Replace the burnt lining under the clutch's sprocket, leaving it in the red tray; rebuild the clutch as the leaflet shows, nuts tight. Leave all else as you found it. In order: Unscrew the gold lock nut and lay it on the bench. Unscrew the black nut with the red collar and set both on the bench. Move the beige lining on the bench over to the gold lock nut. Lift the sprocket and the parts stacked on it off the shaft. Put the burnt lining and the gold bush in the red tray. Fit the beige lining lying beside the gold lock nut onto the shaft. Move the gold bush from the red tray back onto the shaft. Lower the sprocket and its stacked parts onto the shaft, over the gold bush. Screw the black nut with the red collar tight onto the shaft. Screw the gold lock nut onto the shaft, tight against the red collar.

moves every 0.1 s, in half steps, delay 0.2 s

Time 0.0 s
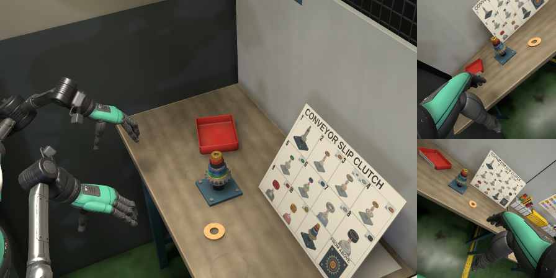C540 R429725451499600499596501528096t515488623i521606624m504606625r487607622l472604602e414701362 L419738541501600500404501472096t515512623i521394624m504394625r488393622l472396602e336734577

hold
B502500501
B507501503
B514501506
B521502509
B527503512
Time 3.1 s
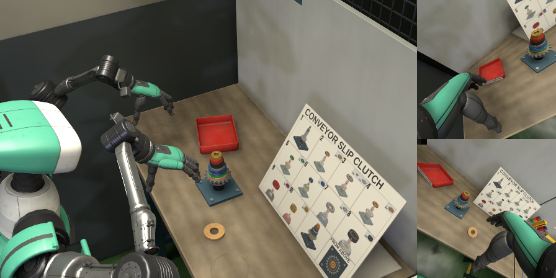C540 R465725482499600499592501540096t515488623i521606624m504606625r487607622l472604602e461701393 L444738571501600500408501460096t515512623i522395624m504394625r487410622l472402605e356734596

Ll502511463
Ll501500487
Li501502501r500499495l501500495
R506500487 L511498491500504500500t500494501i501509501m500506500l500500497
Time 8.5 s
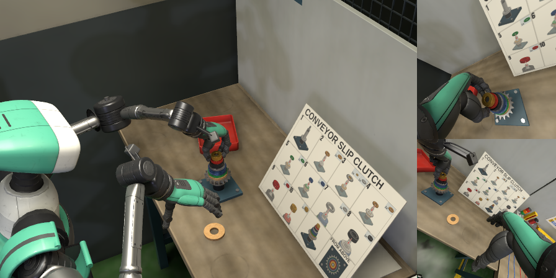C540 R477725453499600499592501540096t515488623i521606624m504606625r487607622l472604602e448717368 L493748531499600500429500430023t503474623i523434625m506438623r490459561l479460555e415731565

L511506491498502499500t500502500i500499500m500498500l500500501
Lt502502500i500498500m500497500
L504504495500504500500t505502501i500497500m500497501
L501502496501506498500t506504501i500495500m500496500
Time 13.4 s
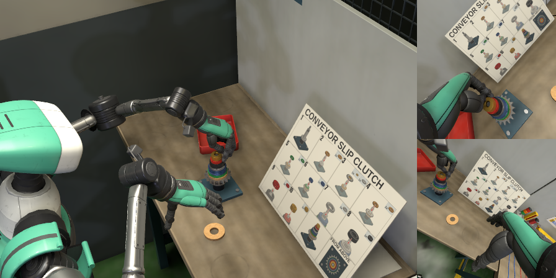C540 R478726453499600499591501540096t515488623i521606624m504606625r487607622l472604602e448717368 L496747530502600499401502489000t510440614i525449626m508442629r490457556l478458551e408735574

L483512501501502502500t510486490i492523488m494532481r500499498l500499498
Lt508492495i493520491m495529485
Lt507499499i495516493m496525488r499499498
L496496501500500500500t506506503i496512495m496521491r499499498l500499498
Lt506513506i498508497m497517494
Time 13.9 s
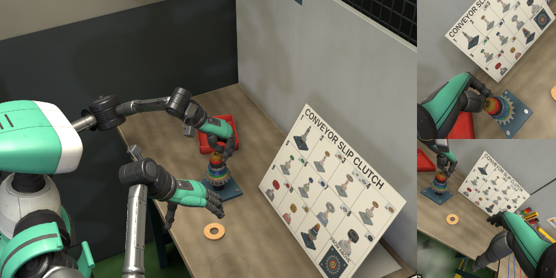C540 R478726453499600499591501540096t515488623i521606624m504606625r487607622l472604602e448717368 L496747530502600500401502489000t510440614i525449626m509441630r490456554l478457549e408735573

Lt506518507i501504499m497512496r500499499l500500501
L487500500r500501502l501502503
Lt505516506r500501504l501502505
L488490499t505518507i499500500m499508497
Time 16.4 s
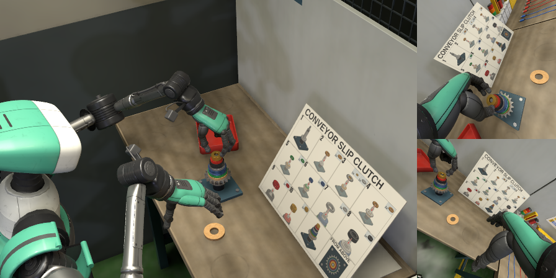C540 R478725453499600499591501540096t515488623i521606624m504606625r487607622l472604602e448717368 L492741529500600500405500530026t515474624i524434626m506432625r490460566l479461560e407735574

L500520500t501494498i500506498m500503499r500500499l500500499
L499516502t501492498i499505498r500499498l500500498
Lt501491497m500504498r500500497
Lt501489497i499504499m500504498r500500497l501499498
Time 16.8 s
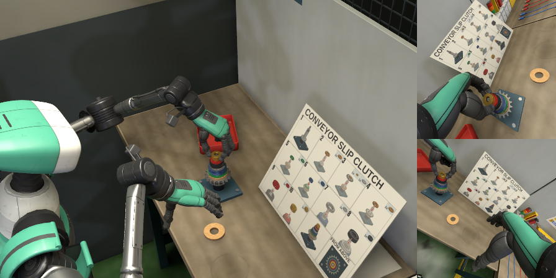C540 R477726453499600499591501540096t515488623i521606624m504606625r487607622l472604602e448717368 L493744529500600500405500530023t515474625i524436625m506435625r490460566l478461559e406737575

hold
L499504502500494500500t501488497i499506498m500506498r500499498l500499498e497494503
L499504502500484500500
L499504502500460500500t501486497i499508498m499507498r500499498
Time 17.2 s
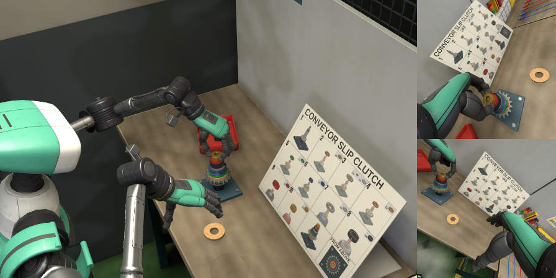C540 R477725453499600499592501540096t515488623i521606624m504606625r487607622l472604602e448717368 L492744529500600500405500530023t515473624i524435625m506434625r490460563l479460557e406738575

L499504502501432502500t502485496m499508497
L499504502501414502500t502484496l501500499
L499504502502406501500t502483496i498509498m500509497r500500499
L499504502502406501500t502482495i498510497m500509497
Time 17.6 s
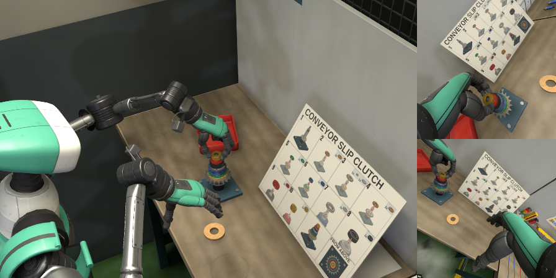C540 R477725453499600499592501540096t515488623i521606624m504606625r487607622l472604602e448716368 L492744529500600500400500497022t515472624i524435625m506434625r490459561l478460555e406736575

L499504502502406501500t502481494m500510497l500500499e538464455
L499504502502424501500e527456464
L499504502502458501500t503479493i498511497m500511496r500499499
Lt503477493i498512497m499512496l500499499
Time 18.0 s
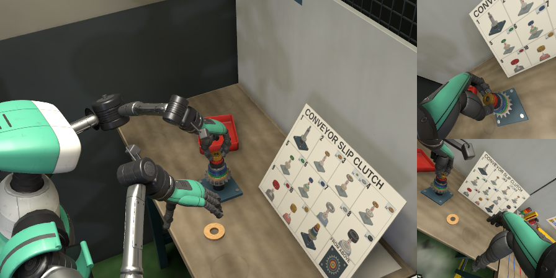C540 R477726453499600499592501540096t515488623i521606624m504606625r487607622l472604602e448716368 L492744529500600500421500438022t515472624i524436625m506434625r490459560l479460554e413731568

hold
Lt503475492i498513496m499513495r500500499
L500500500500500500500t503474491
Lt503473490i498514495r500500499l500500499
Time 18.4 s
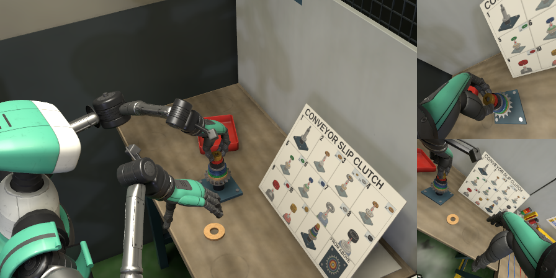C540 R477725453499600499591501540096t515488623i521606624m504606625r487607622l472604602e448716368 L493744529501600500428501430022t515472624i524436626m506435625r490458559l478459553e415727565

Lt504472489m500514494
hold
L500500500t504470489i497515495r500499499
Lt504469488m499515494l501500499
hold
Lt504467486i497516494m499516493r499500499l500499499
Lt504468487
Lt502484495i498508497m500508497r500500499
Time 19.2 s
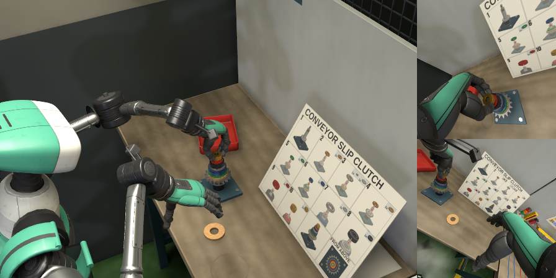C540 R477725453499600499591501540096t515488623i521606624m504606625r487607622l472604602e448716368 L493744529501600500428501430021t515472624i524437625m505435625r490457557l479459552e415727565

L498504501499498502500t500501500i500499500m501500500r501500501l501501501e497492503
L497504503499496502500t500501500m500499500e497488503
Lt500502500i500499500m500498500e497486503
L508500517500498500500t500502500i500499500m500498500
L522496538t500503500i500497500m500497500
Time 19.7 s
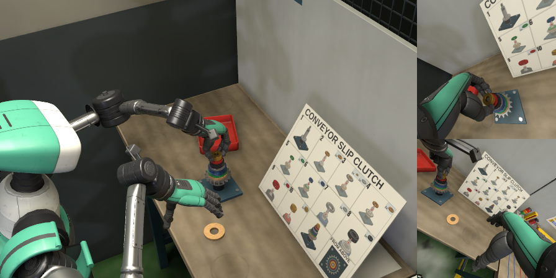C540 R478725453499600499591501540096t515488623i521606624m504606625r487607622l472604602e448716368 L492744529500600500429500430024t515473624i525435625m506434625r490457557l478459552e415726565

L535492517t500502500i500495500m500497500r500502502l500501502
L542494463t499494499i499496500m501498500r499502504l500501503e529480452
L516496434t500485499r499500504e523468459
L467498442t502486499r500500504e497462495
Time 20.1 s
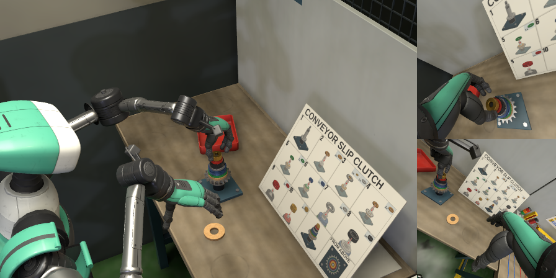C540 R477725452499600499592501540096t515488623i521606624m504606625r487607622l472604602e448717367 L495744533499600500430500429041t516488625i525433625m505431625r491457558l479459552e415724565

L427498493t500496500r500499503l500500502e460464549
L417496548t500501500r500500502e438468575
L448500583r500500502e445488567
L495502582m497516497l500500502e471502535
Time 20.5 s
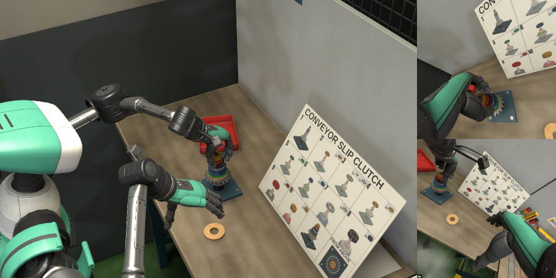C540 R478726452499600500592501540096t515488623i521606624m504606625r487607622l472604602e448716368 L493743523501600500429501429034t515475624i524429625m509422627r490459563l478460556e415717563

L548498535i498509499m499504499r500501501e513498485
L582500476i499502500m499500500r500501501
L567502430m500499500l501500501
L524500411t508498501i500499500
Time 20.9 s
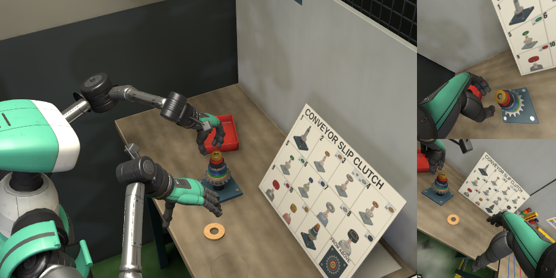C540 R477725453499600499591501540096t515488623i521606624m504606625r487607622l472604602e448716368 L490743537500600500430500429032t515477624i524429625m506431625r490459565l478460558e408716571

L473498436t521489502
L428498489t507494500l500501501e472494540
L423498548t501498500e444484571
L447500588t498500500e440488570
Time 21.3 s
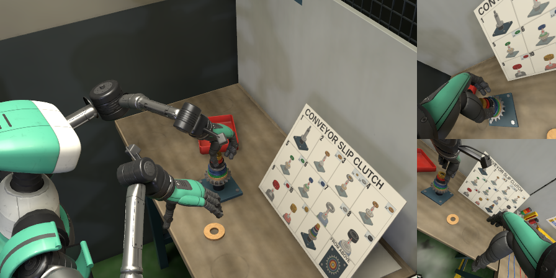C540 R478726452499600499592501540096t515488623i521606624m504606625r487607622l472604602e448716368 L496744523500600500429500429034t515479625i523430625m506430625r490460566l479460559e416715561

L493502581m497517497e469496535
L549498538i498508499m499505499
L578500477i500502500m500501500
L570502427m500499501
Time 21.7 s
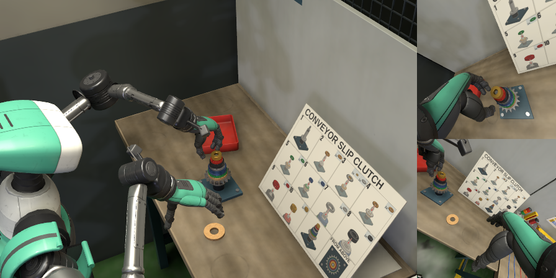C540 R477725453499600499591501540096t515488623i521606624m504606625r487607622l472604602e448716368 L487744535501600500430500429033t515477624i524428626m506429625r490460566l479461560e406713572

L523500415t509497500i500499500
L470500431t522490502m500499500e508494486
L432500490t508494500e472492538
L420498551t501499500
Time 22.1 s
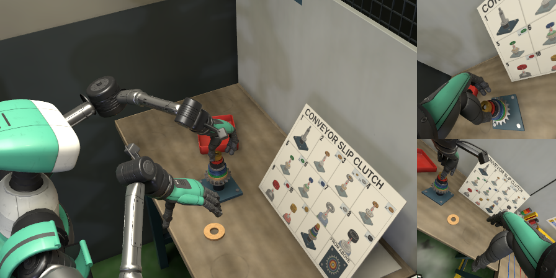C540 R477725453499600499591501540096t515488623i521606624m504606625r487607622l472604602e448716368 L498744526499600500429500429037t509482624i524430625m506430625r490460566l479461560e415713561

L448500585t498501500
L495502582m497516497
L549496533i498508499m499505499
L582500476i500502500m500501500
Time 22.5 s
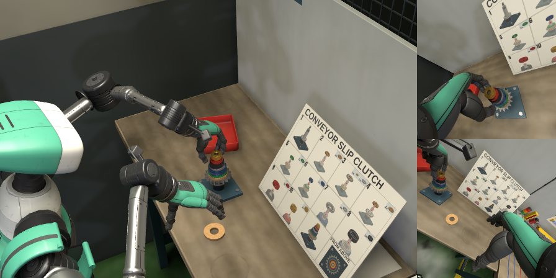C540 R478726452499600500592501540096t515488623i521606624m504606625r487607622l472604602e448717367 L487744531501600500429501429037t516477624i525423626m507426626r490460566l479461560e407713571

L567502430m500499501
L524500411t509497500e539490440
L473500436t521488502m500499500e506490487
L428500491t508494500e472494540
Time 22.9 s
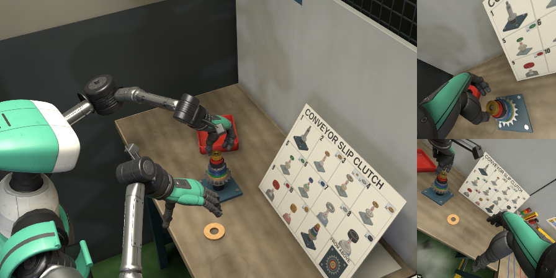C540 R477725453499600499591501540096t515488623i521606624m504606625r487607622l472604602e448716368 L496744534499600500430499429038t499483623i524430625m506431625r490460566l479461560e413714564

L423498548t501498500
L447500588t498501500
L493502579m497517497
L549498538i497508499m500505499
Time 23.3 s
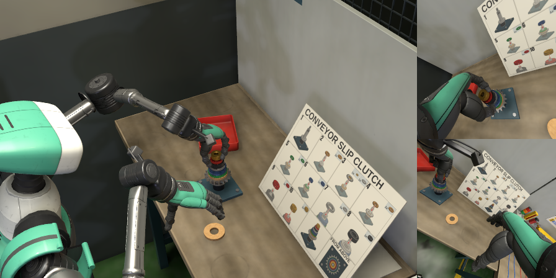C540 R478726452499600500592501540096t515488623i521606624m504606625r487607622l472604602e448717367 L491744524501600501429501430039t517476624i524429625m510415627r490460566l479461560e411712567

L578500477i499501500m500501500
L570502427m500498500e554488422
L544502421t509497500
L526498449t521489502m500499500
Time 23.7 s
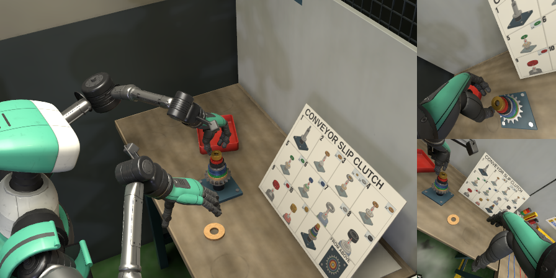C540 R477725453499600499591501540096t515488623i521606624m504606625r487607622l472604602e448717368 L494743535499600500430500429034t507480624i523430625m506431625r490460566l479461560e411714568

L508502488t507494500
Lt501499500
hold
Lt498501500
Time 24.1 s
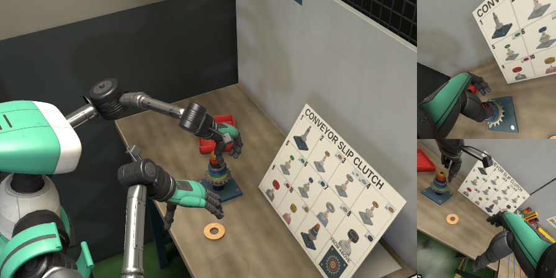C540 R478726452499600499592501540096t515488623i521606624m504606625r487607622l472604602e448717367 L501744524499600500430500429032t517477624i523430626m506429625r490460566l479461560e416713559

hold
L479500492t499500500
L445500482
L422498504
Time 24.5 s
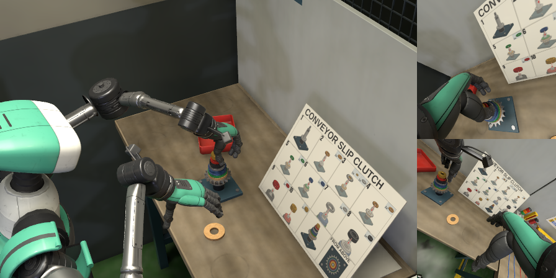C540 R477725453499600499592501540096t515488623i521606624m504606625r487607622l472604602e448716368 L500744525500600500430500429033t515477624i523430626m506429625r490460566l479461560e416713559

L419496549
L451500581m498510498e450504564
L497502580m498516497e471502533
L548498535i498508498m500504499
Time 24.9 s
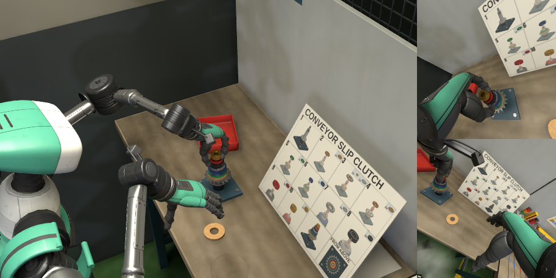C540 R478726452499600500592501540096t515488623i521606624m504606625r487607622l472604602e448716367 L490743526502600500429502430043t515477624i526422626m508416627r490460566l479461560e410713568

L582500476i500502499m500500501
L567504430
L524502411t509497501i500499501
L474498434t521489502e509490484
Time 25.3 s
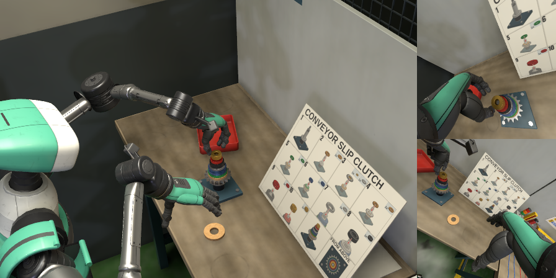C540 R477725453500600499591501540096t515488623i521606624m504606625r487607622l472604602e447716368 L492743536500600500430500429032t514478624i523430625m506431625r490460566l479461560e410714567

L428500489t508494500
L423498548t501499500
L447500588m498507498
L493502579t498501500i498505499m496517496
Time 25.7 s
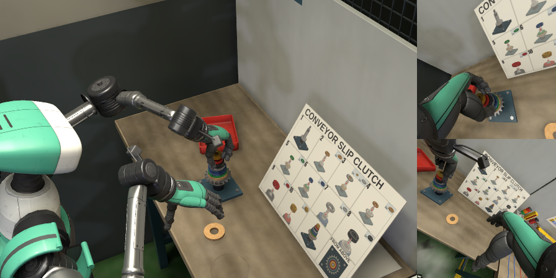C540 R478726452499600500592501540096t515488623i521606624m504606625r487607622l472604602e448717367 L493744522501600500429501429036t517477625i523429626m509422627r490460566l479461560e413712564

L549498538i498508499m499505498
L578500477i500502500m500501500e546494443
L569502429m500499501e554490424
L523500415t508497500i500499500e535490446
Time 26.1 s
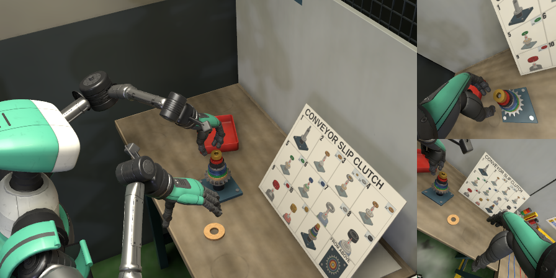C540 R477725453500600499591501540096t515488623i521606624m504606625r487607622l472604602e448716368 L490743536501600500430500429032t515477625i524429625m506431625r490460566l479461560e408714571

L472500433t520488501e506492487
L431500492t506495500
L420496551t501499500
L448500583t498501500m498508498
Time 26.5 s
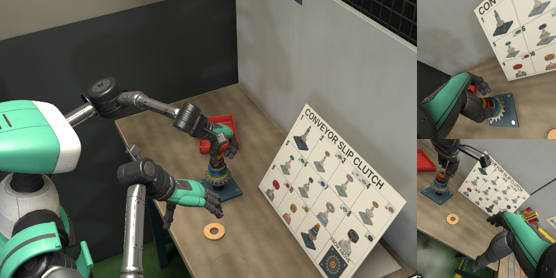C540 R478726452499600499592501540096t515488623i521606624m504606625r487607622l472604602e448716368 L496744523500600500429500429033t515478624i524429626m506430625r490460566l479461560e415713561

L496502578i498508499m498514497
L551498532t499500500i499507499m500503499
L585500475i500501500m500499500
L566502432m500499500e553488426
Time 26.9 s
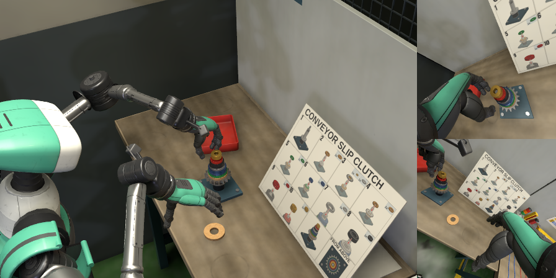C540 R477725453499600499591501540096t515488623i521606624m504606625r487607622l472604602e448716368 L487744535501600500430501429033t516477624i524428626m506430625r490460566l479461560e407714572

L522500413
L471500443t514486500
L427500493t504495500
L423498548t500499500
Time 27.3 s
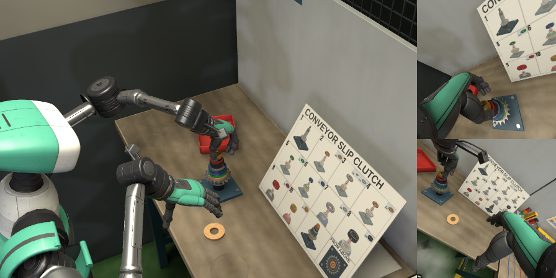C540 R477725453499600499591501540096t515488623i521606624m504606625r487607622l472604602e448716368 L498744526499600500430500429036t513481625i524429626m506429625r490460566l479461560e415713561

L448500585e447504568
L487502557i497508499m499514498
L530500496t499501500i498507499m500503500
L545500461i500502500
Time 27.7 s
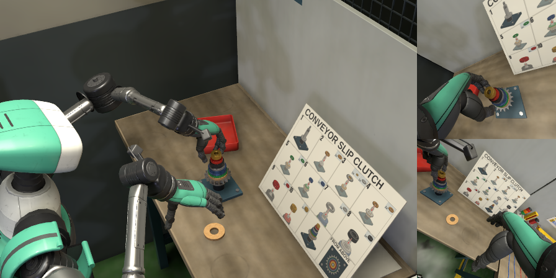C540 R478726453499600499591501540096t515488623i521606624m504606625r487607622l472604602e448716367 L487744531501600500430501429036t516476624i525424626m506427625r490460566l479461560e408714571

L529502473m500499500
Li500499500m500499500
L497498503i500499500
hold
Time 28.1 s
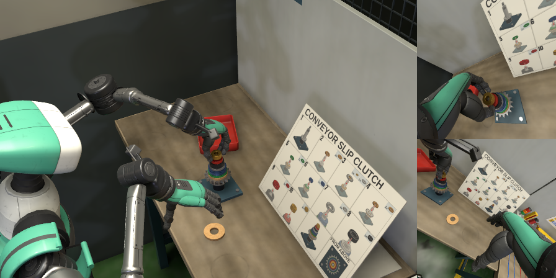C540 R478726452499600499592501540096t515488623i521606624m504606625r487607622l472604602e448717368 L492744529500600500430500429032t515477624i524430625m506430625r490460566l479461560e411714567

hold
hold
L501500498
hold
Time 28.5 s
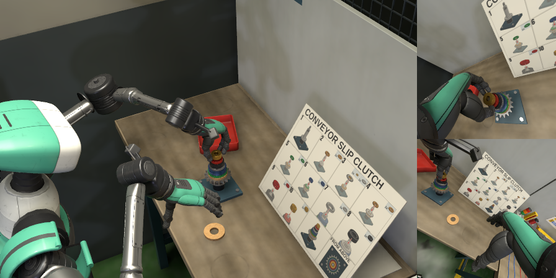C540 R477725453499600499591501540096t515488623i521606624m504606625r487607622l472604602e448717368 L492744530500600500430500429033t515477624i524429626m506430625r490460566l479461560e411714567

hold
hold
Lt500499500i500501500
L501498498500498500500t500495500i500506500m500505500
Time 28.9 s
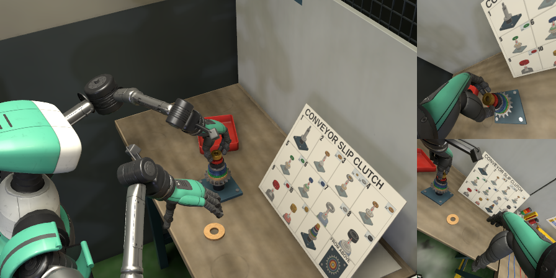C540 R477725453499600499591501540096t515488623i521606624m504606625r487607622l472604602e448717368 L492744529500600500430500429033t515477624i524429626m506430625r490460566l479461560e411714567

L500498500
L500498500500498500500t500495500i500506500m500505500
L499500502500496500500t500500499m501500500
L500500500500484500500t500494499i500503499m500502499l500500499
L500500500500472500500t501488497i499505498m500505498r500500497l501500498
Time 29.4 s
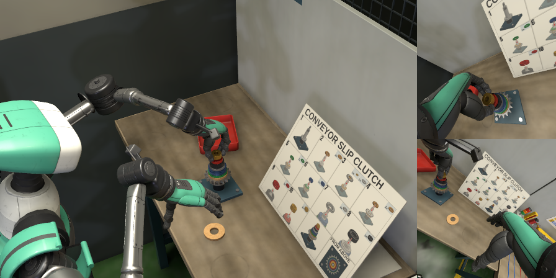C540 R478725453499600499591501540096t515488623i521606624m504606625r487607622l472604602e448717368 L493744529500600500431500428025t515474625i524434626m506433626r490460566l479461560e412714566

L499500498500466500500t501486497i499505498m499506498l501500497e512482474
L498498499500464500500t501490498i499504499m500505499r500500497e511470470
L498496499502464501500r500500497l501499497e510466465
L500494500502466501500i499505499r500500497e511468464
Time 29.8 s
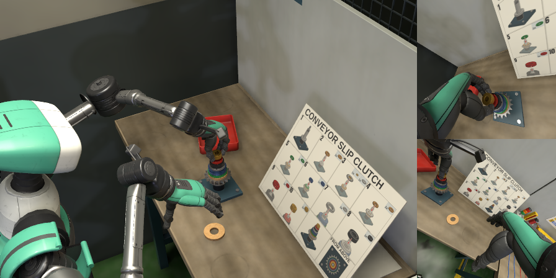C540 R478726453499600499592501540096t515488623i521606624m504606625r487607622l472604602e448717368 L493744529500600500443500418023t515473624i524435625m506434625r490460564l479461558e414712563

L500492500500466500500m500505498r500500497l500500498e508468465
Re498498499 L498494499500468500500t501490498r500500497l500500498e508476467
L500494500500478500500t501489497l500500498
Lr500499497l500499498
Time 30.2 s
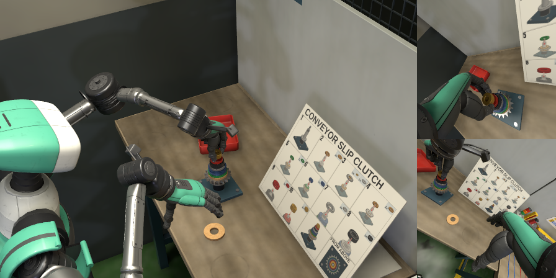C540 R478725453499600499591501540096t515488623i521606624m504606625r487607622l472604602e447716367 L493743529500600500462500408023t515473624i524435625m507434626r490460561l479460555e416706556

Ll500499498
Li499506498m499506498
Lt501489497r499499499l500499499
Lt501488497
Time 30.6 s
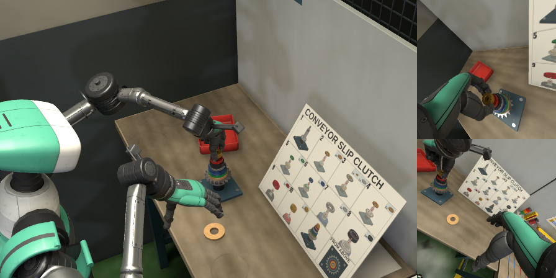C540 R478726453499600499592501540096t515488623i521606624m504606625r487607622l472604602e447716367 L493743529500600500474500403023t515473624i524435626m507434625r491459557l479460552e416704553

Lr499498499l500499499
L498500501
L497498503
Lt501487497
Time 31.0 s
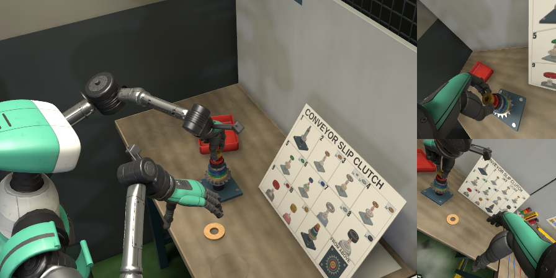C540 R478725453499600499591501540096t515488623i521606624m504606625r487607622l472604602e447716367 L493743529500600500474500403023t515473624i524435625m506434625r490458556l478459551e416704553

Li499507498
Lm500506497
hold
L499492498500502500500e494488498
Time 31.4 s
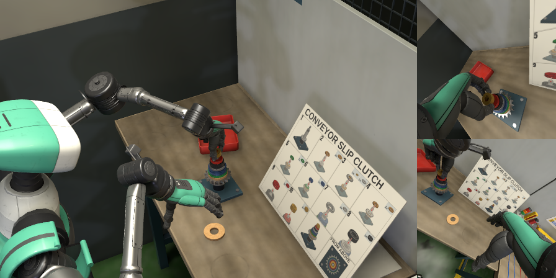C540 R478725453499600499591501540096t515488623i521606624m504606625r487607622l472604602e447716367 L492743530500600500474500403023t515473624i524435625m506434625r490457556l478458551e416704554

L495478496500506500500e488472497
L488472492500514500500e482468505
L479480486500526500500
L474494482500534500500
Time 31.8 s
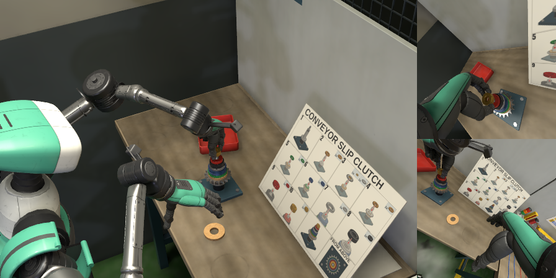C540 R478726453499600499591501540096t515488623i521606624m504606625r487607622l472604602e447716367 L492741529500600500472500404023t515473624i524435625m506434625r490457556l478458551e415702553

L472500481500538500500
L472498481498538499500
L473498479498538499500
L473498479500538500500
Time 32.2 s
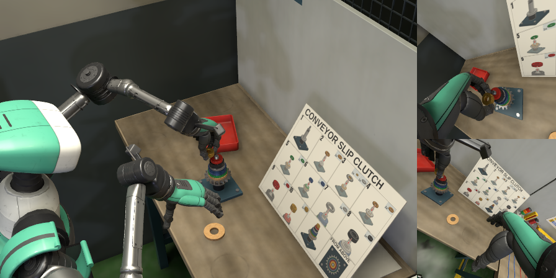C540 R478725453499600499591501540096t515488623i521606624m504606625r487607622l472604602e447716367 L487739525500600501449500414023t515473624i524435625m506434625r490457556l478458551e411699559

L473500479500538500500e475496528
L473498479499538502500
L471498479499538502500
L470498481500538500500
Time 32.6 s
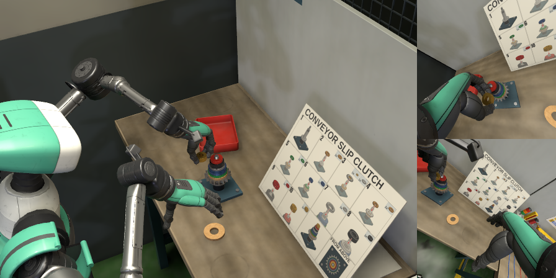C540 R478726453499600499591501540096t515488623i521606624m504606625r487607622l472604602e447716367 L481739521500600501428501430023t515473624i524435625m506434625r490457556l478458551e406699565

L472500481498536499500t500486496m500506498
L473498479498536499500e483520528
L473498479498538501500
L473500479499538502500
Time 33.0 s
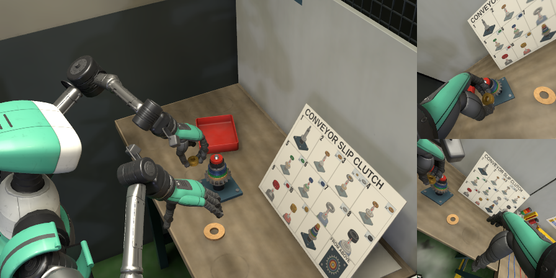C540 R477725453499600499591501540096t515488623i521606624m504606625r487607622l472604602e448716368 L476739517500600500413500451023t515473624i524435625m506434625r490457556l478458551e401700571

L472500481500538500500
L473510479500538500500
L473530479500536500500
L477560485498528501500
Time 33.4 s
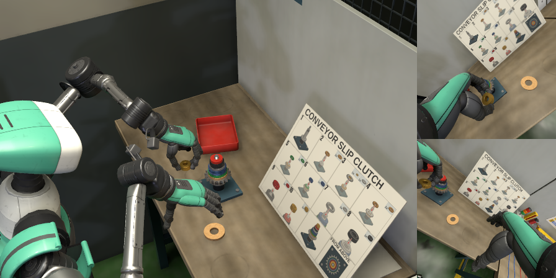C540 R478725453499600499591501540096t515488623i521606624m504606625r487607622l472604602e448717368 L470739513500600501403501476023t514472624i524435625m506434625r490457556l478458551e398704576

L486586492498518501500e492536519
L495604496e498536514
L498608499
L498604499500500500500
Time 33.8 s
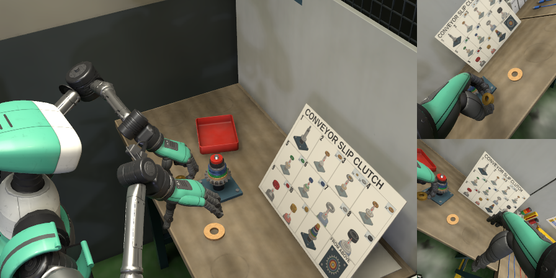C540 R478725453499600499591501540096t515488623i521606624m504606625r487607622l472604602e448716368 L467753510500600500400500494023t514472624i524435625m506434625r490457556l478458551e396710580

L498590499
L498568499
L498542499
L500522500
